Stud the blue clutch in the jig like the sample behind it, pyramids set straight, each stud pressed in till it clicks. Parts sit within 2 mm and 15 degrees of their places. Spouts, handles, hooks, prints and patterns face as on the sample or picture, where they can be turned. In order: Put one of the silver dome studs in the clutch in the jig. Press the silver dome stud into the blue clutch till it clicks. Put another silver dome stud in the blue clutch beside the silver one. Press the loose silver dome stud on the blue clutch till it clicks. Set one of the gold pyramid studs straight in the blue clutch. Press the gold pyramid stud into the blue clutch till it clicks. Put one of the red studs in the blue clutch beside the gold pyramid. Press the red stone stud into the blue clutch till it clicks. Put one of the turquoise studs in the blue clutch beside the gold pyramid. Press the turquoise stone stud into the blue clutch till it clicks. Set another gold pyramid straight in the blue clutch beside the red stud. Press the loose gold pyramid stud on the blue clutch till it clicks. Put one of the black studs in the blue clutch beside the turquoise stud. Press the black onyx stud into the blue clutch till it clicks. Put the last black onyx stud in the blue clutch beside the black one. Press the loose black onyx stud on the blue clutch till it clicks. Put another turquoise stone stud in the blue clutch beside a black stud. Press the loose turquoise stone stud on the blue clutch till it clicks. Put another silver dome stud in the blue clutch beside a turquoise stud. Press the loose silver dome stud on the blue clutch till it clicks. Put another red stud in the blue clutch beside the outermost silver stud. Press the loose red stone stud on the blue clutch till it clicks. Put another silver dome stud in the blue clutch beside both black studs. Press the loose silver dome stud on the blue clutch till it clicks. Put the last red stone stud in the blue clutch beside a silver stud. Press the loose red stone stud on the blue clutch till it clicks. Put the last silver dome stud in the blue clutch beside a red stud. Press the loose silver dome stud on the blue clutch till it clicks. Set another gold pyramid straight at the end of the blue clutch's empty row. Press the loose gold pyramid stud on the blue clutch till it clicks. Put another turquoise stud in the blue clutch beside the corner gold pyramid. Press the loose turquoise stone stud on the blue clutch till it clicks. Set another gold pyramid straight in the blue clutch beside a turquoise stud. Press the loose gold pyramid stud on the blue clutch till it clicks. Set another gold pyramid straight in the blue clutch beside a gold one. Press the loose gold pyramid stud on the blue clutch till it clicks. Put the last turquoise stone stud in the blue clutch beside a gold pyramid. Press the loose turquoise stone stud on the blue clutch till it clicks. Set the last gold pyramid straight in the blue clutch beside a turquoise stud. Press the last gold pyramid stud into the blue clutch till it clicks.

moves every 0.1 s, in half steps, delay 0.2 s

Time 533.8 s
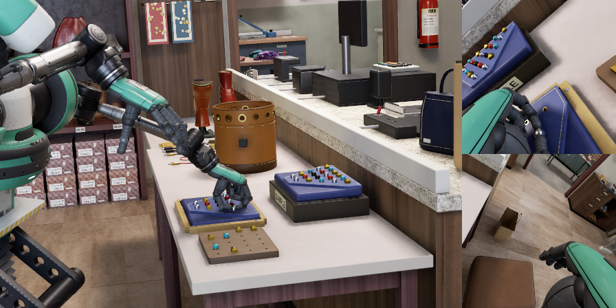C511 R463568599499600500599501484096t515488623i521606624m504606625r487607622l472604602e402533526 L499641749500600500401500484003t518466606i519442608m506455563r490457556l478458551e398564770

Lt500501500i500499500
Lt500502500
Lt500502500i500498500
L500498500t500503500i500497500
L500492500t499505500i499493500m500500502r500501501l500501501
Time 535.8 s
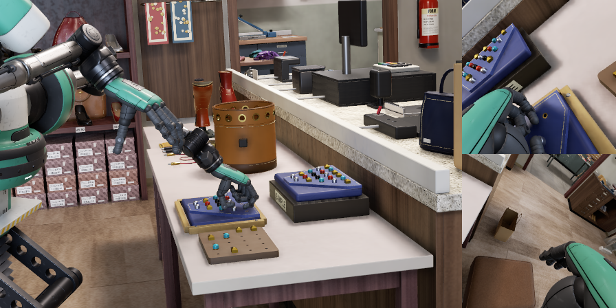C511 R461567598500600500599500484096t515488623i521606624m504606625r487607622l472604602e402533526 L502641748501600500401501485008t515468598i518434608m506456575r491460566l479461560e412546768

L502504514502498502500t504509514e470532511
R511504506 L508514503500500502500t504511511i499499500e504498499
R507502505 Lt504510508e519482493
L496526499i500499500
hold
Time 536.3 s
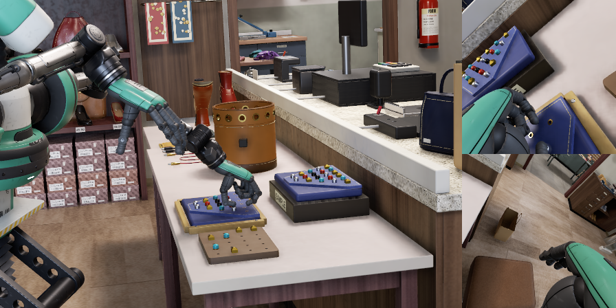C511 R462568599500600500599500484096t515488623i521606624m504606625r487607622l472604602e402533526 L504638748500600500401500485015t515475607i517433608m506456575r491460566l479461560e410548768

Lt506506506
R506500503 L493522503t503499501i500502500
L493516503t503492498i501506498m500500498r500500499l500500498
L493506491t503486495i502512495m500500497r500500497l501500497
L494492473t503484494i502513493m500500497
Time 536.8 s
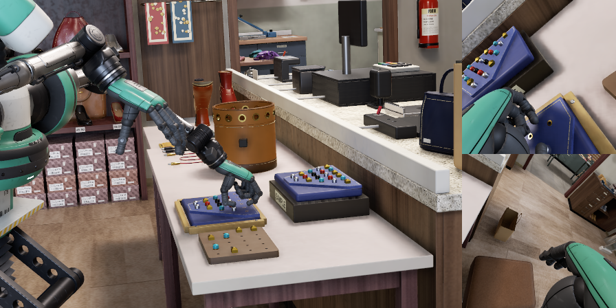C511 R462568598500600500599500484096t515488623i521606624m504606625r487607622l472604602e402533526 L505639748500600500401500485016t515475607i517433608m506456575r491460566l479461560e413545767

L496484449t501502501i499495502m500500502r500500502l500500502
L492484422t500509504m500500502r499500502l500500502
L490492401
L489498391m500500501r500500501
L492500387
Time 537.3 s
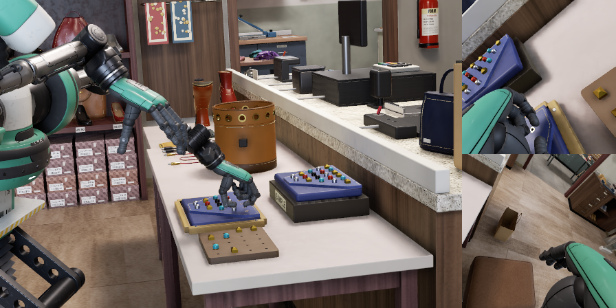C511 R463568599499600500599501484096t515488623i521606624m504606625r487607622l472604602e402533526 L503637736500600500401500485009t517470606i518436607m507456574r490460565l479461559e413545767

L492502387
L492500385500498500500
L492500387
L492500387e579472424
L492500389e577470413
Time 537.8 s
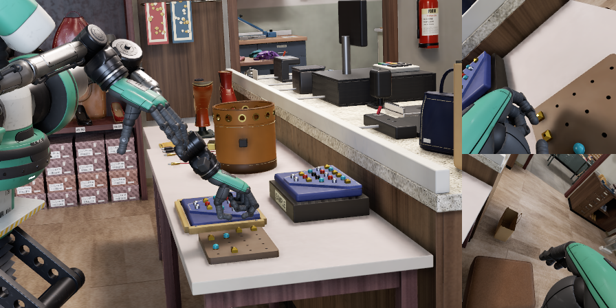C511 R463568599499600500599501484096t515488623i521606624m504606625r487607622l472604602e402533526 L501637707501600500401501484012t518472607i517434608m507456575r490460566l479461559e430538757

L491500391
L493506395
L494518414e547524435
L496532439500500500500e537534449
L497536467e524530465
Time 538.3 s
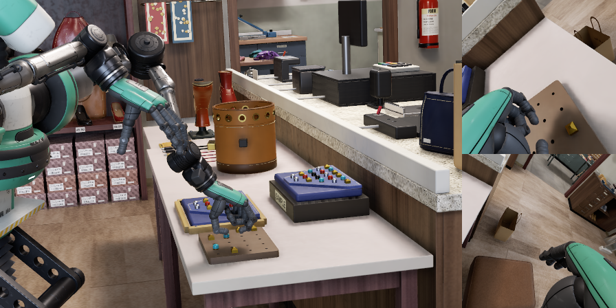C511 R463568599499600500599501484096t515488623i521606624m504606625r487607622l472604602e402533526 L499638679501600500401500484012t518472607i517434608m507456575r490460566l479461559e448533737

L500526486
L500516498
L500510502500500500500
L500502502
hold
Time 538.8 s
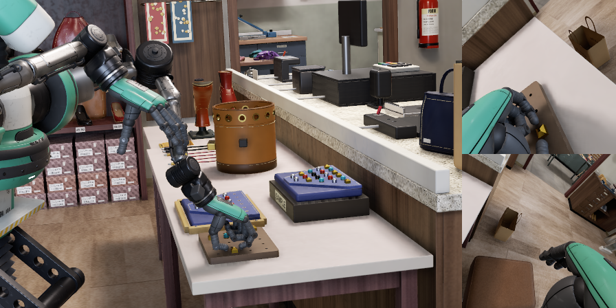C511 R462568599499600500599501484096t515488623i521606624m504606625r487607622l472604602e402533526 L499644673500600500401500484012t518472607i517434608m507456575r490460566l479461559e453539729

hold
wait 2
L503490496
L505484493
L505492495
L500508498
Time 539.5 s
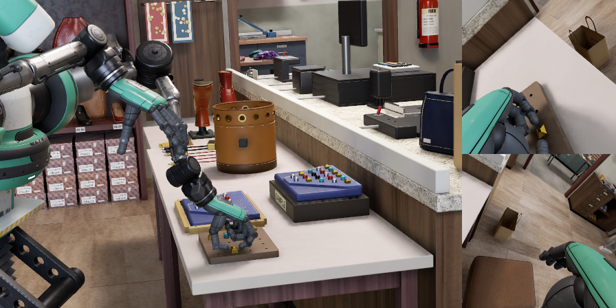C511 R463568599499600500599501484096t515488623i521606624m504606625r487607622l472604602e402533526 L499643673500600500401500484012t518472607i517434608m507456575r490460566l479461559e453539729

L500514500
L500512500e507502485
L500506500
L500502500
hold
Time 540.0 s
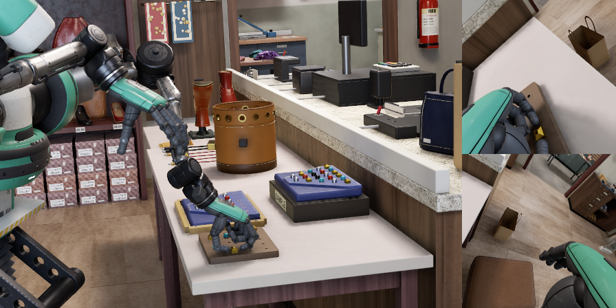C511 R463568599499600500599501484096t515488623i521606624m504606625r487607622l472604602e402533526 L499645672500600500401500484012t518472607i517434608m507456575r490460566l479461559e454539728

hold
Lt500495500i501505500
hold
Li500505500
Lt500498500i500505500
Li500505500
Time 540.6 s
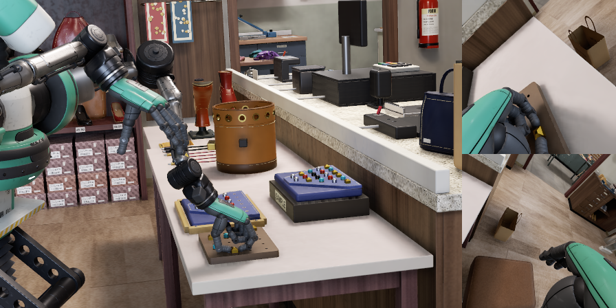C511 R463568599499600500599501484096t515488623i521606624m504606625r487607622l472604602e402533526 L499645672500600500401500484006t518468607i518438608m507456575r490460566l479461559e454539727

Lt500501500i500502500
Lt500500499i500501499m500500499r500500499
Lt501497498i501503498m500500497r500500497l500499498
Lt501495497i501505497l501500497
Lm500500497r500500497l501500497
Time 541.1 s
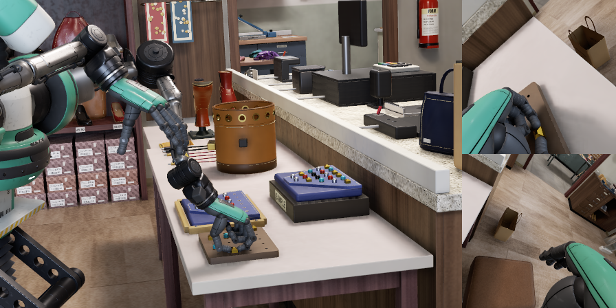C511 R463568599499600500599501484096t515488623i521606624m504606625r487607622l472604602e402533526 L499645672500600500401500484004t517468607i518441608m507456574r490460566l479461559e454539727

L500496500t500494498i501506498m500500497r500500497l501500498
L500488500m500500497l500500498
L500474502i501507497m500500497r500500497l500500498
L499456508t500494497m500500497l500500498
L499450530m500500497r500500497l500499498
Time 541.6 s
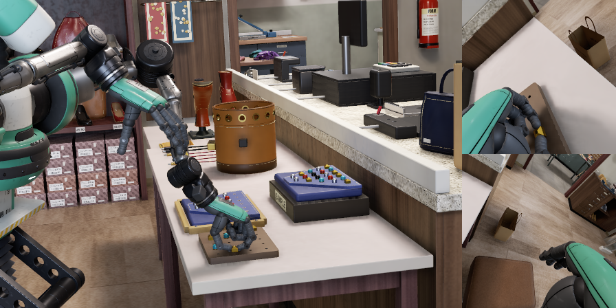C511 R463568599499600500599501484096t515488623i521606624m504606625r487607622l472604602e402533526 L499644672500600500401500484003t518467606i519442608m507456569r491460561l479461555e454538727

L500456561
L500472589m500500497r499499498l500499498
L499486605500500502500
L500496613
L499498615m500499499r500499499l500499499
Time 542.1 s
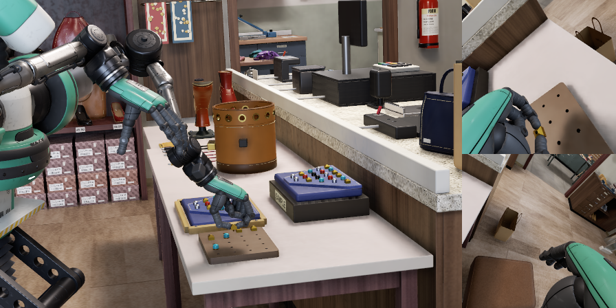C511 R463568599499600500599501484096t515488623i521606624m504606625r487607622l472604602e402533526 L499634686500600500401500484003t518467606i518442608m507456565r490459558l479459552e446532739

L500500613
L500500613
L500500613r500498499e420522558
L500498613e419524550
L500498613e427524539
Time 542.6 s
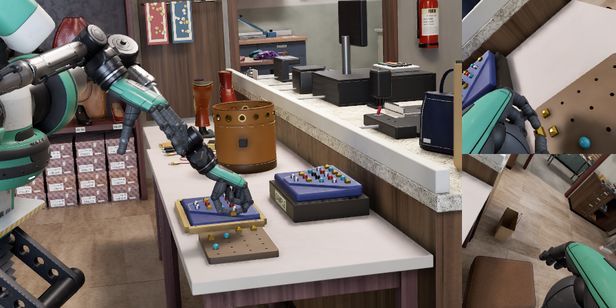C511 R463568599499600500599501484096t515488623i521606624m504606625r487607622l472604602e402533526 L499634715500600500401500484003t518467606i518442608m507455563r490458556l478458551e428535758

L500502611500500500500e446508524
L502500614e468472507
L499502617e493454493
L499498619502498500500e507448485
L497500617e520452479
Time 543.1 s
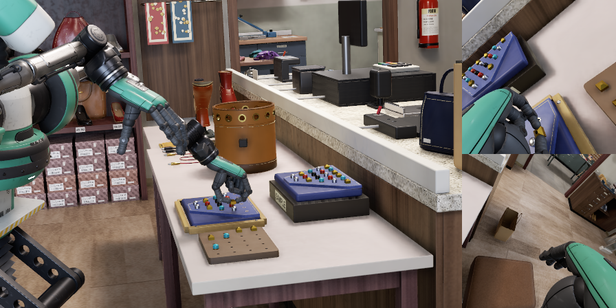C511 R462568599499600500599501484096t515488623i521606624m504606625r487607622l472604602e402533526 L499634741500600499401500484003t518467606i518442608m507455563r490457556l478458551e412537767

L497500619500498500500
L499498619
L501498616502498500500
L505498608
L501504591
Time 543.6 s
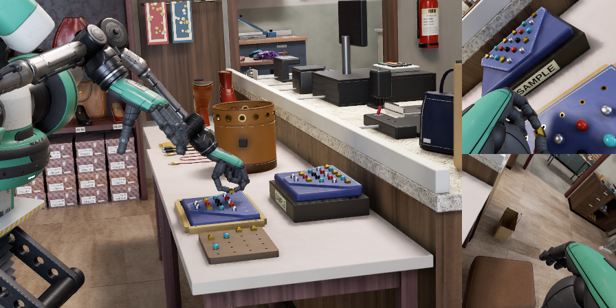C511 R462568599499600500599501484096t515488623i521606624m504606625r487607622l472604602e402533526 L499634774500600500401500483003t518467606i518442608m507455563r490457556l478458551e420523759

L498512573
L496520548
L498520524500500498500
L501514508
hold
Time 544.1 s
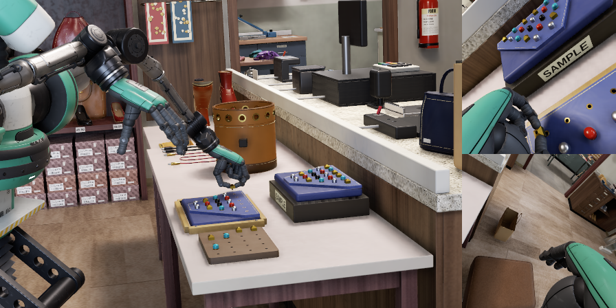C511 R463568599499600500599501484096t515488623i521606624m504606625r487607622l472604602e402533526 L499637793499600500401499483003t518467606i518442608m507455563r490457556l478458551e434528751

hold
hold
hold
L503500496
L505502493
L505504495
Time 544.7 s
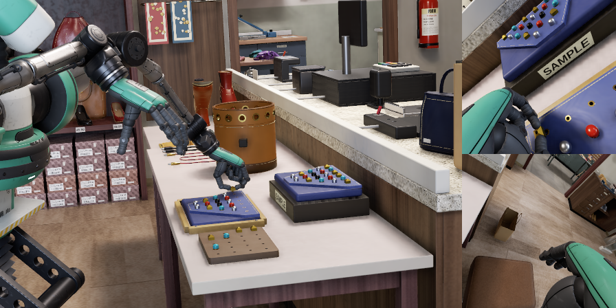C511 R463568599499600500599501484096t515488623i521606624m504606625r487607622l472604602e402533526 L499638793500600500401500483003t518467606i518442608m507455563r490457556l478458551e433530752

L502508498
L500512500
L500512500
L500508500
hold
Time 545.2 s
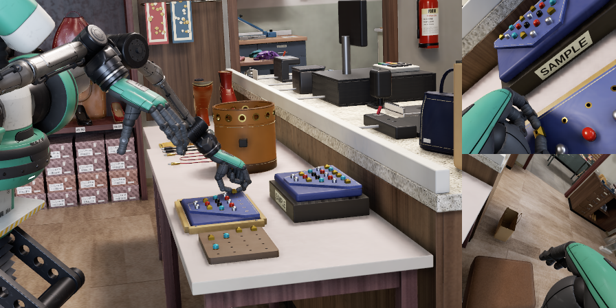C511 R463568599499600500599501484096t515488623i521606624m504606625r487607622l472604602e402533526 L500640792500600500401500483003t518467606i518442608m507455563r490457556l478458551e434531753

Lt500495498i501507496
hold
hold
Lt500497499i501504498
Lt500499500i500500501
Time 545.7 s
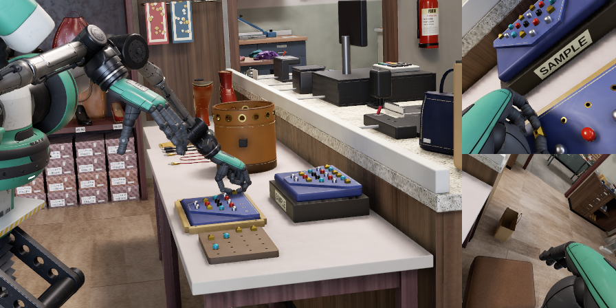C511 R463568599499600500599501484096t515488623i521606624m504606625r487607622l472604602e402533526 L500641792500600500401500483003t518467607i518442608m507455563r490457556l478458551e433532753

L500500500t500501500i500499500
Lt500502500i500498500
L500500500t500503500i500498500
Lt500503500i499497500
L500492500t500505500i499494499m500501504r500502504l500501503
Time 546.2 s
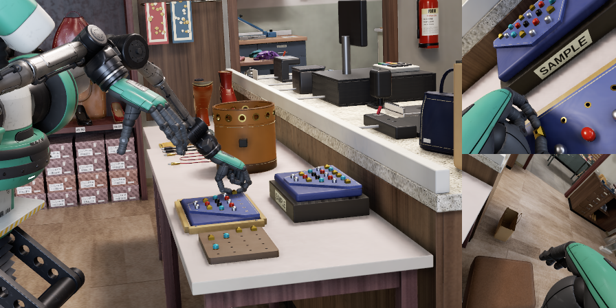C511 R463568599499600500599501484096t515488623i521606624m504606625r487607622l472604602e402533526 L500641792500600500401500483006t518468607i518440608m507455563r490457556l478458551e434532753

L500484500t499502500m500502507
L508480501t500501500m500502507r500502507l501502506
L513486504i500499500m499500506
L517494505m499499504r500500504l500500503
L518504503m500499503r500500502l500500502
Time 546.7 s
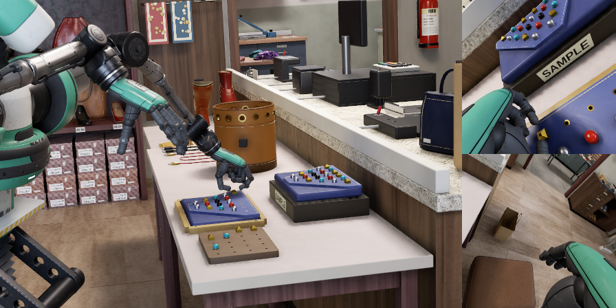C511 R463568599499600500599501484096t515488623i521606624m504606625r487607622l472604602e402533526 L501639792500600500401500483012t517472607i517434607m507457569r490459560l478460554e434530752

L510512502r500500502l500500502
L502520500
L498534500r500500501
L496546501t500501502
L497544504t500502503
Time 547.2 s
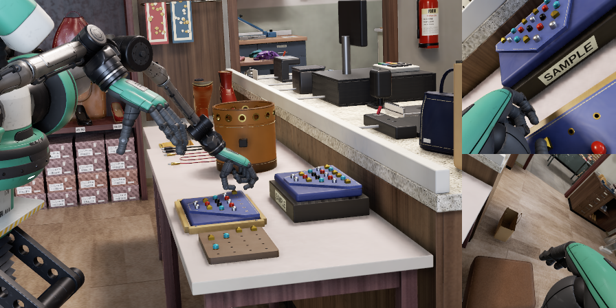C511 R462568598500600500599500484096t515488623i521606624m504606625r487607622l472604602e402533526 L504639793500600500401500483011t517471604i518434608m506456574r490459565l478461559e437533751

hold
L503536505t501505508
Lt501505509
Lt500506511
L504524503t500507511
L506506503t500508512
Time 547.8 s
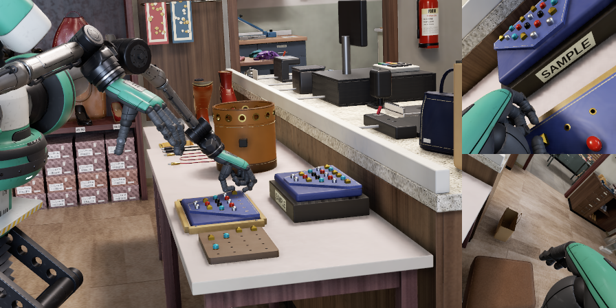C511 R461568598500600501599500484096t515488623i521606624m504606625r487607622l472604602e402533526 L503641793500600501401501483009t517469599i518434608m506456574r490459566l478461559e436535751

L506494503
L500486500t501507508
L494484485t501505506e497474493
L490484460e488464496
L489488433t501501500e472460508
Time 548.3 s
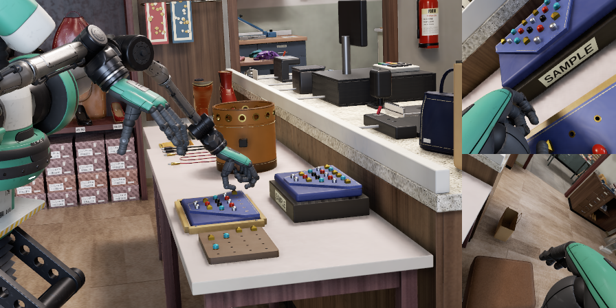C511 R463568599499600500599501484096t515488623i521606624m504606625r487607622l472604602e402533526 L505638793500600500401500483013t517474609i518434608m506456574r490459566l478461559e437531750

L488494411t500496495e449464528
L484500398t500495494
L484500388e388528581
L483502382498502502500t500498498e399560573
L487498382e436558544
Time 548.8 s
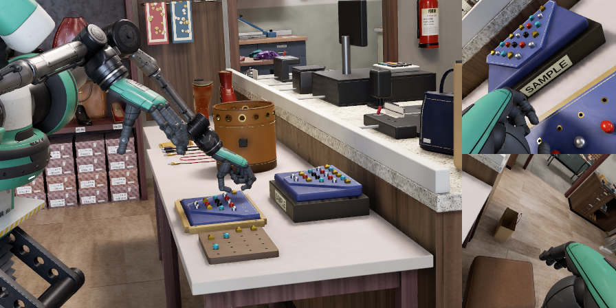C511 R463568598499600500599501484096t515488623i521606624m504606625r487607622l472604602e402532526 L502635776500600501402500483014t518474608i518434608m506456574r490459566l478461559e426524756

L486498384500502500500e464542524
L486500386
L486500386
L484500386
L483500392
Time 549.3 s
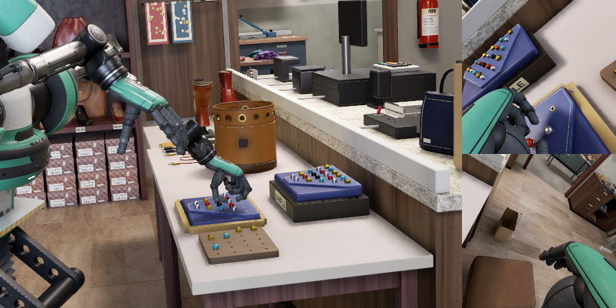C511 R463568599499600500599501484096t515488623i521606624m504606625r487607622l472604602e402533526 L498636750500600500401500483012t517472606i518434608m506456574r490459566l478461559e409537767

L486498398e466662498
L488498401e479656480
L487498393
L484500388500502500500
L484500386
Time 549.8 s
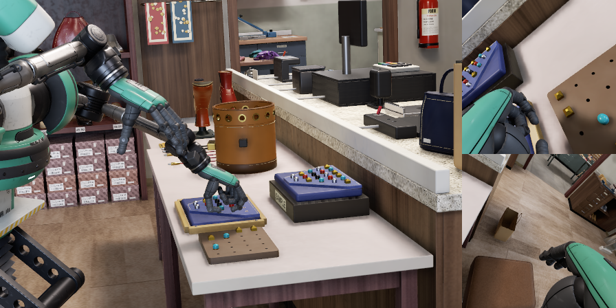C511 R462568599499600500599501484096t515488623i521606624m504606625r487607622l472604602e402533526 L494635720500600500401500483012t517472606i518434608m506456574r490459566l478461559e404568768

L486500388
L485500392
L487506403
L490518423500500498500
L492526448
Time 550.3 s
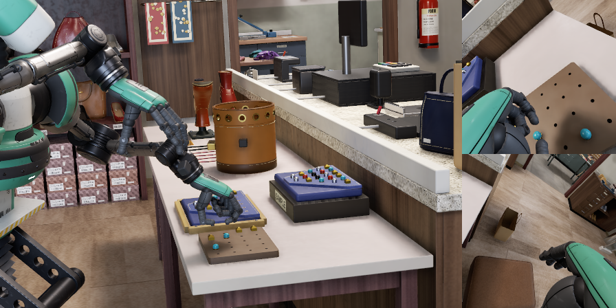C511 R463568599499600500599501484096t515488623i521606624m504606625r487607622l472604602e402533526 L490635692499600500401499483012t517472606i518434608m506456574r490459566l478461559e410593753

L494524475
L497518491
L500510500
hold
hold
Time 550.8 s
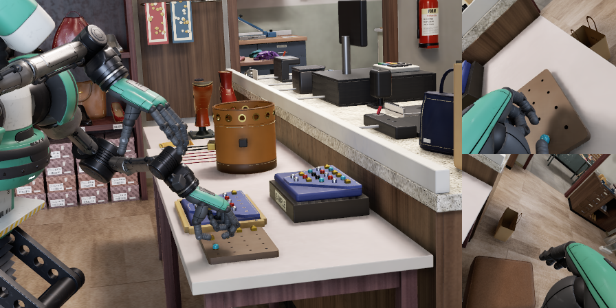C511 R463568599499600500599501484096t515488623i521606624m504606625r487607622l472604602e402533526 L488640680500600500401500483012t518472606i518434608m506456574r490459566l478461559e413601745

L495504505
L493506507
L493512505
L498518502
L500520500
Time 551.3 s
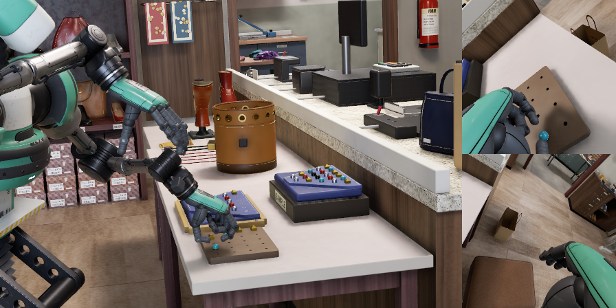C511 R463568599499600500599501484096t515488623i521606624m504606625r487607622l472604602e402533526 L488642681500600500401500484012t518472606i518434608m506456574r490459566l478461559e412601745

L500514498
hold
L500502500
hold
hold
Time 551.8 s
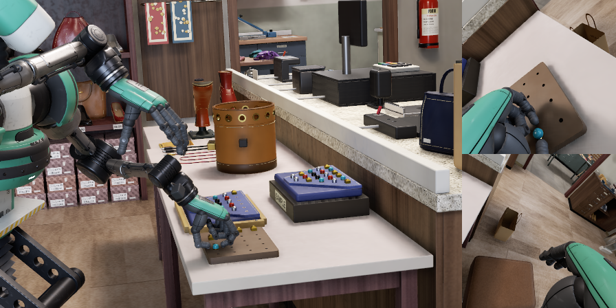C511 R463568599499600500599501484096t515488623i521606624m504606625r487607622l472604602e402533526 L488645681500600500401500483012t517472606i518434608m506456574r490459566l478461559e411602745

hold
Lt500498500i500502500
Lt500496500i500505500
Lt500496500
Lt500497500i501505500
Lt500498500i501505500
Lt500498500i501505500
Lt500498500i500505500
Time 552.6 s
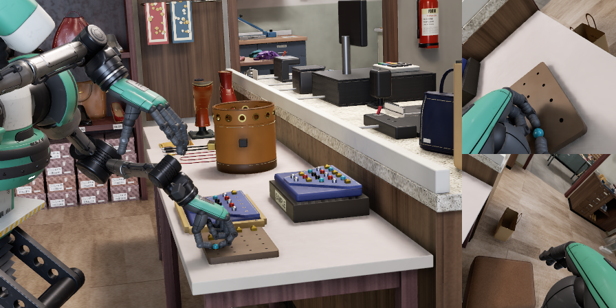C511 R463568599499600500599501484096t515488623i521606624m504606625r487607622l472604602e402533526 L488645681500600500401500483005t518468606i518440608m507456574r490459566l478461559e411602745

Lt500497500i499500500
L498500500t500500499i500502499
Lt501497498i501504497m500500498r500500498l500500499
Lt501496497i502507496m500500497r500500497l501500497
Lm500500497
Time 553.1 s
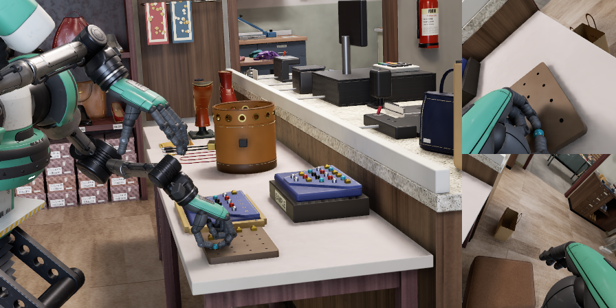C511 R463568599499600500599501484096t515488623i521606624m504606625r487607622l472604602e402533526 L488645681500600500401500483002t517466606i518442608m507456574r490459566l478461559e411602745

Lt500495498i501508497m500500497r500500497l501499497
L498492500m500500497r500500497
L498484500i501508496m500500497l500500498e507490505
L499468504m500500497r500500497l500500498
L502454514
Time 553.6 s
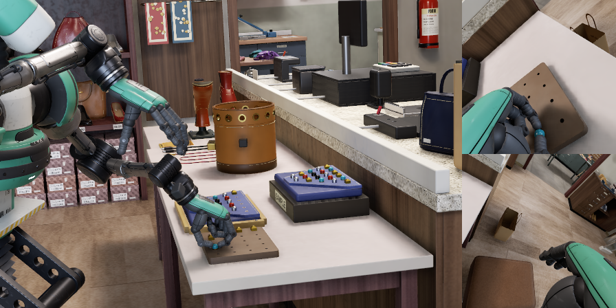C511 R463568599499600500599501484096t515488623i521606624m504606625r487607622l472604602e402533526 L488645681500600500401500484002t518466606i518442609m507456569r490459561l479460555e411602745

L505452541m500500497r500499497l500499498
L511460571
L513476593500500502500
L514490604m500499498r499499499l500499499
L515500608
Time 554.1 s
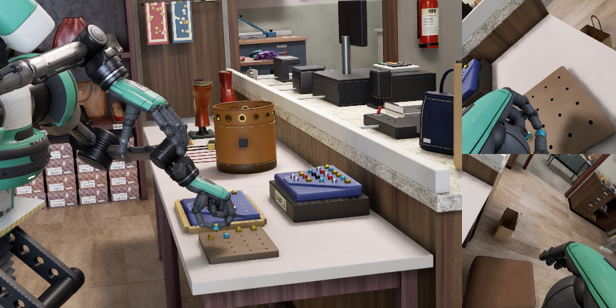C511 R463568599499600500599501484096t515488623i521606624m504606625r487607622l472604602e402533526 L489635691500600500401500483002t518467607i519443609m507456565r490459557l479459552e411595752

L515502608
L515502610r500499499l500500499
L513502607e499356540
L513500595e529324523
L511500581e538338500
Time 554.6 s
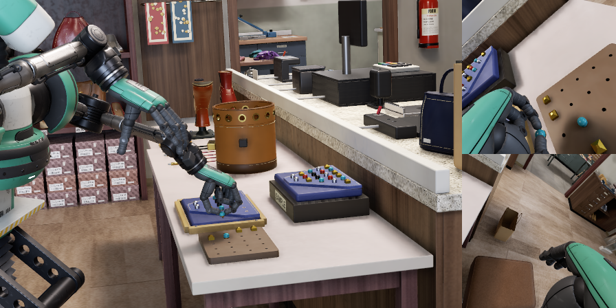C511 R463568599499600500599501484096t515488623i521606624m504606625r487607622l472604602e402533526 L493634718500600500401500484003t518467607i519443609m507455563r490458556l478458551e403572767

L511498579e531378487
L510500589500500502500e514416486
L512498603e506436487
L514498612e508454487
L515500610e517460484
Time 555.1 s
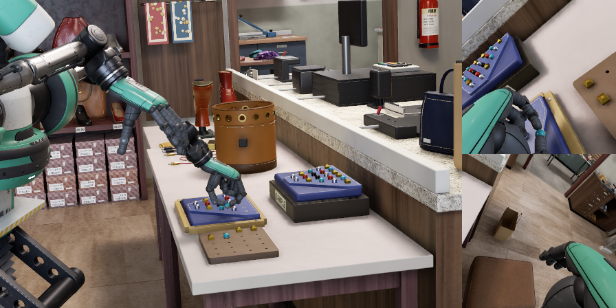C511 R463568598499600500599501484096t515488623i521606624m504606625r487607622l472604602e402533526 L496635737500600500401500484003t518467607i519443609m507455563r490457556l478458551e409538768

L515500610e530462479
L513500609e555456462
L513500607502498500500e583454441
L515502598e594470434
L514508575500500500500e572500453
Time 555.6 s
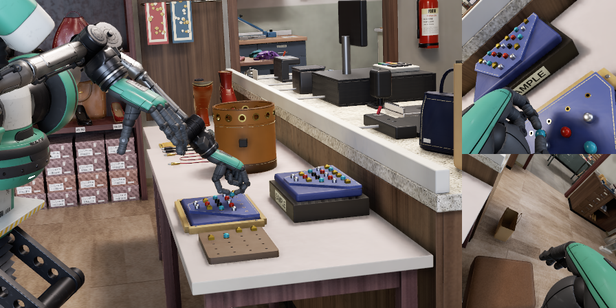C511 R462568599499600500599501484096t515488623i521606624m504606625r487607622l472604602e402533526 L499634768500600500401500484003t518467607i519443609m507455563r490457556l478458551e416526762

L509516554e544522479
L501522531e516526499
L500516514e501518506
L500508502e497510508
L500502500e497504504
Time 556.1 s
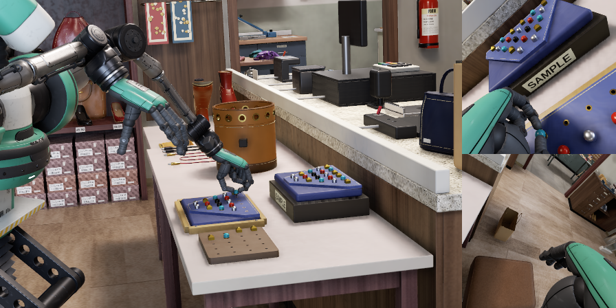C511 R463568599499600500599501484096t515488623i521606624m504606625r487607622l472604602e402533526 L502638783499600500401499485003t518467607i519443609m507455563r490457556l478458551e432526752

Le498500502
hold
hold
L499498504491500503500
L501496504478500509500
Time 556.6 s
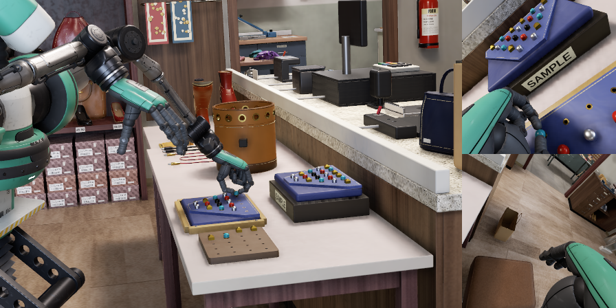C511 R463568599499600500599501484096t515488623i521606624m504606625r487607622l472604602e402533526 L502638783500600500401500484003t518467607i519443609m507455563r490457556l478458551e432527753

L504498503471500514500
L504504501476500512500e531534483
L500510502487500508500
L498512502e497514508
L496512501e494510511
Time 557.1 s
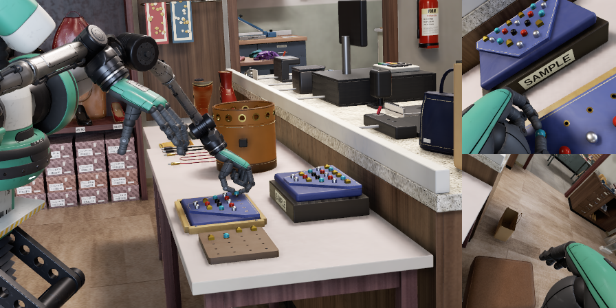C511 R463568598499600500599501484096t515488623i521606624m504606625r487607622l472604602e402533526 L502639782492598483402489486003t518467607i519443608m507455563r490457556l478458551e440531746

L498512500
hold
L500506500500498500500
hold
hold
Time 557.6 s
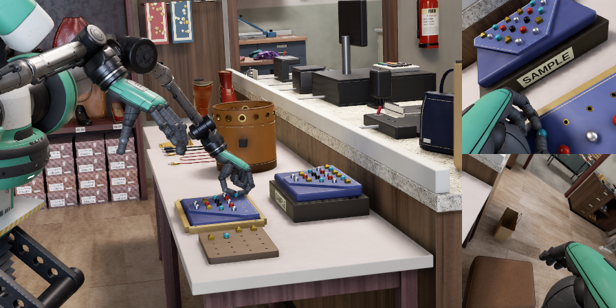C511 R462568598499600500599501484096t515488623i521606624m504606625r487607622l472604602e402532526 L502640783491598482402489486003t518467607i519444607m507455563r490457556l478458551e440533747

L500498500
L500492500
L500488500e489488506
L500486500e489490508
Le493496507
Lt501493496i500506497
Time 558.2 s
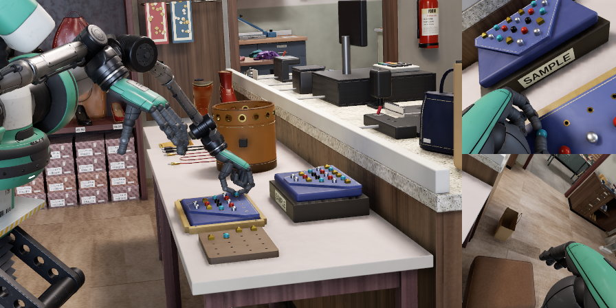C511 R463568599499600500599501484096t515488623i521606624m504606625r487607622l472604602e402533526 L502639783491598482402489485003t518467607i519444608m507455563r490457556l478458551e439532748

hold
hold
hold
L502502502487500508500t500495497i501505497
Re500500500 L502504502475500516500t500497498i501503498e519552497
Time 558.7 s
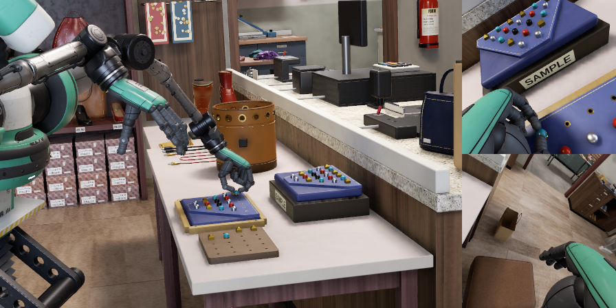C511 R463568599499600500599501484096t515488623i521606624m504606625r487607622l472604602e402533526 L502638783491598482402489485002t518467607i518443608m507455563r490457556l478458551e438531749

L502508502477502519500m500500502r500500501l501501502
L500510502484500514500r500501502e501544508
L500512500m500501503r500501503l501501502e496530512
L498512502t500498499e495516507
Le499508504
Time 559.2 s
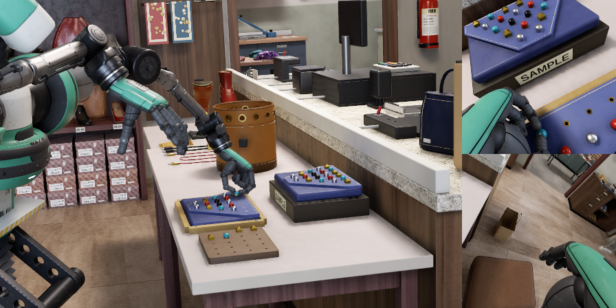C511 R463568599499600500599501484096t515488623i521606624m504606625r487607622l472604602e402533526 L502639783482593469403477488002t518467607i519443608m507455564r490457557l478459552e441541748

Lt500496498
Lt500496497m500499499r500500499
Lt500495497i500504499m500499498r500499498l500499499
hold
Lt500494496i501505498m500500498r500499498l500499499
